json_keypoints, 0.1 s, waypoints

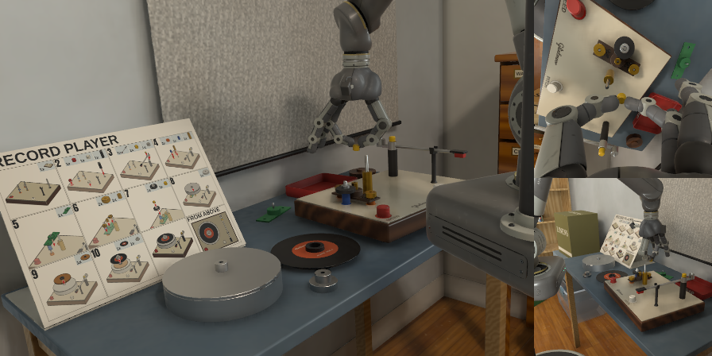R 548 77 167, 4 4 -100, 69 72 6, 7, tips 0 -18 159, 30 94 176, 0 12 161, -30 95 176. Base. Camera -485 604 390, 93 -28 -24, -31 -95 -9
{"arm": {"points": [543.6, 71.7, 286.8, 539.0, 66.7, 166.2, 557.7, 86.4, 167.8], "thumb": [0.0, -18.4, 159.0], "index": [30.3, 94.1, 176.3], "middle": [0.0, 12.1, 161.1], "ring": [-30.3, 94.8, 176.1]}, "base": [0.0, 0.0, 0.000]}

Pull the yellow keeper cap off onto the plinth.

{"arm": {"points": [567.6, 45.7, 279.0, 565.6, 43.1, 158.6, 579.3, 57.6, 159.7], "thumb": [0.0, -6.4, 152.0], "index": [30.3, 94.8, 176.4], "middle": [0.0, -5.4, 150.5], "ring": [-30.3, 94.7, 176.2]}, "base": [0.1, 0.0, 0.000]}
